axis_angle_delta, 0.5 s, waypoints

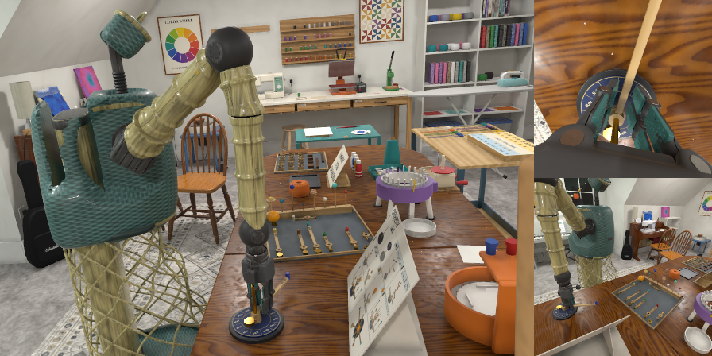R 360 -584 811, 1 0 -100, 71 -70 1, 26. Base. Camera 132 -1646 1560, 24 92 -32, 96 -27 -8

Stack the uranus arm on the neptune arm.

position: 0.7 0.9 3.8; rotation: 0.18 0.10 0.98 0.5
